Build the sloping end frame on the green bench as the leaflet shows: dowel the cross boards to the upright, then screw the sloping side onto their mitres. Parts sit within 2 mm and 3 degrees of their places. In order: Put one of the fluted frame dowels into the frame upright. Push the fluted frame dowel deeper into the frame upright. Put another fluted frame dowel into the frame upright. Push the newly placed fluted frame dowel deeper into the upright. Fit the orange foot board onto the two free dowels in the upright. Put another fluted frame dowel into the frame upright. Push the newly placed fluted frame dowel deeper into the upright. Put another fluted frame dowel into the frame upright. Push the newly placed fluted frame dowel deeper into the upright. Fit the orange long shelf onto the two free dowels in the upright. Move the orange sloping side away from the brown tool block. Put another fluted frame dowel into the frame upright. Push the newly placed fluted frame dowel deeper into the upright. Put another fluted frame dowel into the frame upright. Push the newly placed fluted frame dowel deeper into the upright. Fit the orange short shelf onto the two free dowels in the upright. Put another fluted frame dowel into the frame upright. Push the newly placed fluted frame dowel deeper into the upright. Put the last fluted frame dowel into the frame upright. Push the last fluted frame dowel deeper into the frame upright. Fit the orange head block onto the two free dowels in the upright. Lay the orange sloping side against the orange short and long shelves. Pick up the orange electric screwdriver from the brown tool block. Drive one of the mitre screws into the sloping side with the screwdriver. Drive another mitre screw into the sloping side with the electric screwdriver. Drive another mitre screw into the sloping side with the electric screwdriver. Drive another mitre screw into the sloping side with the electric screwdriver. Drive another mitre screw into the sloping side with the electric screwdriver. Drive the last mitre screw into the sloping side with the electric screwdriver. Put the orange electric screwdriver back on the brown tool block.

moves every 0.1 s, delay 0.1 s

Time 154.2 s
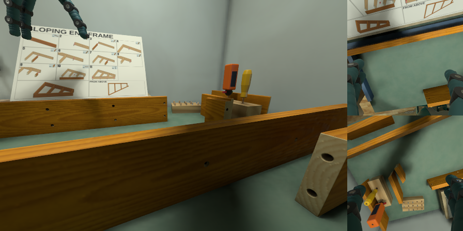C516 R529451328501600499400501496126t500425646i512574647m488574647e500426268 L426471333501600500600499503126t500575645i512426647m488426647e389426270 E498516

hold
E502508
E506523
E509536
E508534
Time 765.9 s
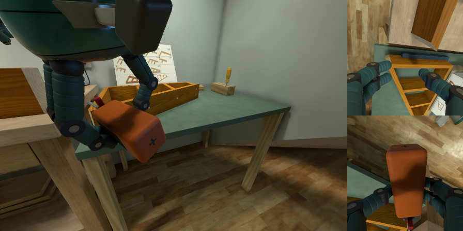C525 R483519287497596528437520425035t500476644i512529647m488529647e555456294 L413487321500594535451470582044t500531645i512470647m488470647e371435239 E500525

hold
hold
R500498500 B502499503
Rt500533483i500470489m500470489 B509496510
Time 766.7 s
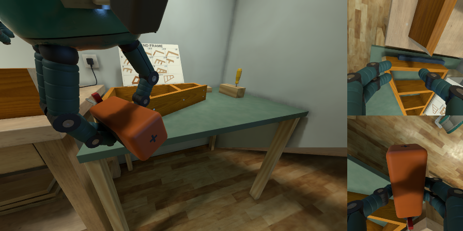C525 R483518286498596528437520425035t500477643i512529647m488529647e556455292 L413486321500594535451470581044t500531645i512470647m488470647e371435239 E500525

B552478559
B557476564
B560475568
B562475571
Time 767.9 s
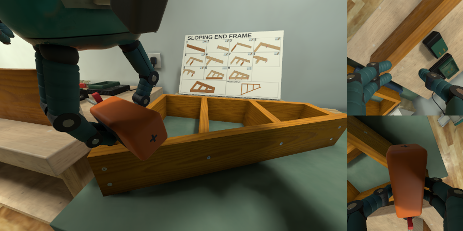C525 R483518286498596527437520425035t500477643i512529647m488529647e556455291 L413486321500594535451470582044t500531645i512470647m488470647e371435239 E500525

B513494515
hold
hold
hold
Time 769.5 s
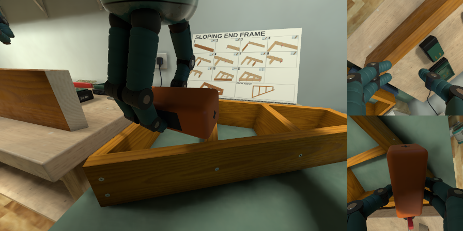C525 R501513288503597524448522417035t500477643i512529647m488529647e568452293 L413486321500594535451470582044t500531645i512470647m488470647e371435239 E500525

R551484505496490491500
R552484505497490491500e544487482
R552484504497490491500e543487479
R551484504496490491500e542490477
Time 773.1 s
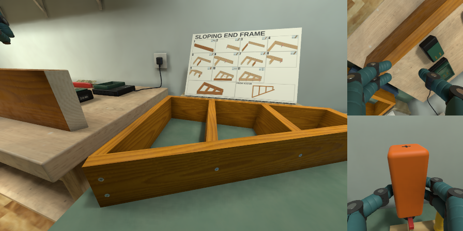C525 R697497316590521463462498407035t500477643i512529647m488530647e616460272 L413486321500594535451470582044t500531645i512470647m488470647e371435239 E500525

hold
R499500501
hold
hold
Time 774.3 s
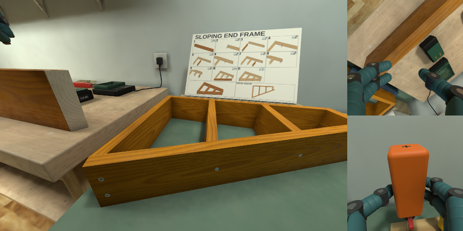C525 R697503316591520464463500407035t500477643i512529647m488530647e615465273 L413486321500594535451470582044t500531645i512470647m488470647e371435239 E500525

R500503500
hold
hold
R500508500
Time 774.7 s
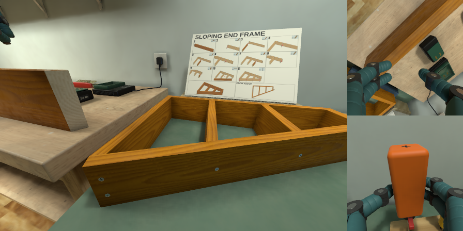C525 R697505316591521464463500407035t500477643i512529647m488530647e615466273 L413486321500594535451470582044t500531645i512470647m488470647e371435239 E500525

R500516500
R499521501
R498528502t500531486i500468488m500468488
R499535504
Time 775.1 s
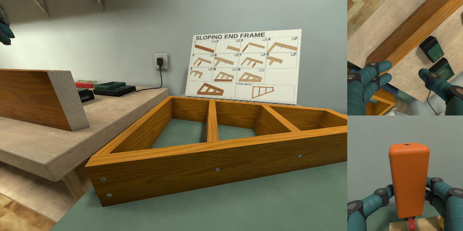C525 R698509316591520464463501407035t500478643i512530648m488530648e615470275 L413487321500594535451470581044t500531645i512470647m488470647e372435239 E500525

R503519501
R499509499
R498506500t500525489i500476492m500475492
R499504501t500509497i500492498m500492498
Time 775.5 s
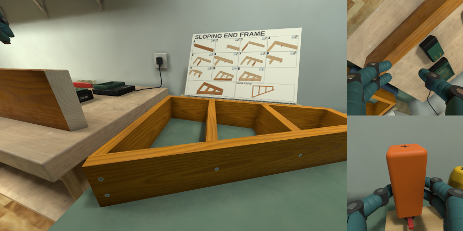C525 R697518316591521464463500407035t500477644i512529647m488529647e612477276 L413486321500594535451470582044t500531645i512470647m488470647e371435239 E500525

Rt500499500i500501500m500501500
R501499500t500498500i500502500m500502500
Rt500497500i500503500m500503500
Rt500497500i500504500m500504500
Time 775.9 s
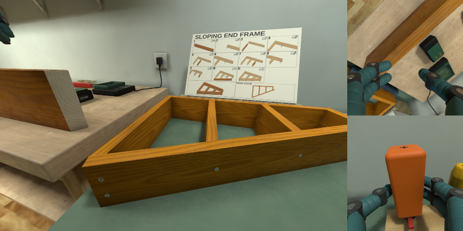C525 R697519316591521464463500407040t500474644i512531647m488532647e611479276 L413486321500594535451470582044t500531645i512470647m488470647e371435239 E500525

Rt500488501i500508500m500509500
Rm500506499
Rt500491501i500504499m500503499
hold
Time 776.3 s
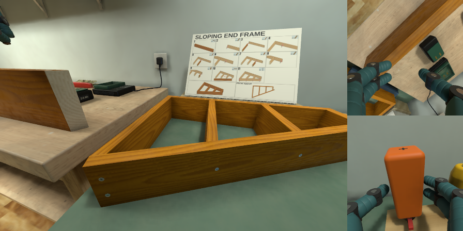C525 R697519316591520464463500407057t500464645i512538647m488538647e611479276 L413486321500594535451470582044t500531645i512470647m488470647e371435239 E500525

hold
hold
R495499502
R489497504
R482495507
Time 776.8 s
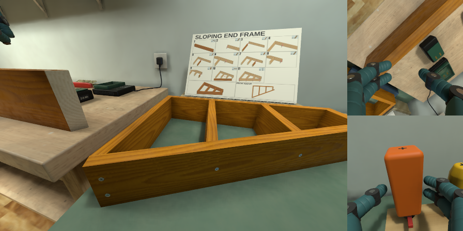C525 R696519317591521464463500407059t500462645i512538646m488538647e611478276 L413486321500594535451470582044t500531645i512470647m488470647e371435239 E500525

R477495509
R474494510
R474493510
R470486512
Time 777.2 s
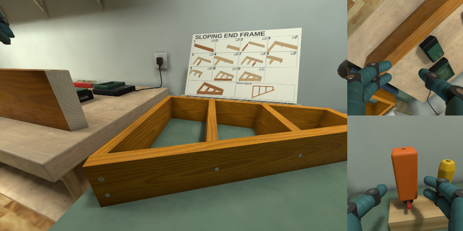C525 R686516321591521464464500407059t500462645i512538646m488538647e610473277 L413486321500594535451470582044t500531645i512470647m488470647e371435239 E500525

R465479514
R462474515
R463473514
R470477512
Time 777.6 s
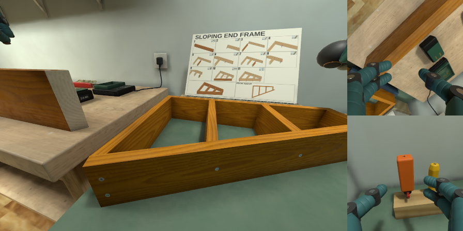C525 R671507327591521465464500407059t500462645i512538646m488538647e608465279 L413486321500594535451470582044t500531645i512470647m488470647e371435239 E500525

R479484509
R489492505
R496497501
hold
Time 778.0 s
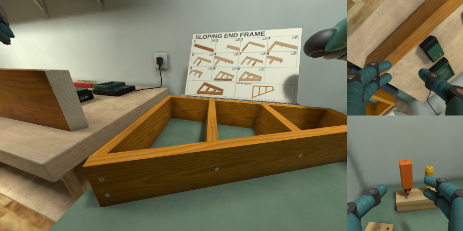C525 R663501330591521464463500407059t500462645i512538646m488538647e604461281 L413486321500594535451470582044t500531645i512470647m488470647e371435239 E500525

hold
hold
hold
hold
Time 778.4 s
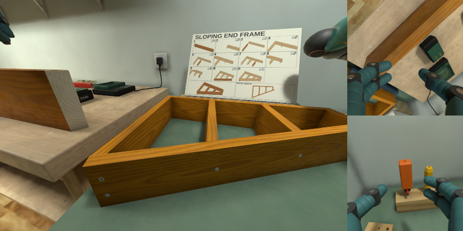C525 R663501330591521464463500407059t500462645i512538646m488538647e604461281 L413486321500594535451470582044t500531645i512470647m488470647e371435239 E500525

hold
hold
hold
hold
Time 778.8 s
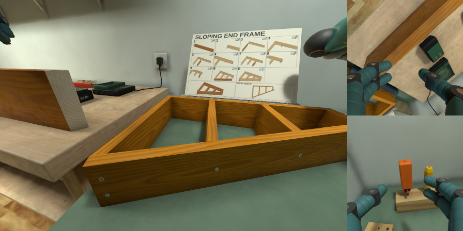C525 R663501330591521464463500407059t500462645i512538646m488538647e604461281 L413486321500594535451470582044t500531645i512470647m488470647e371435239 E500525

done
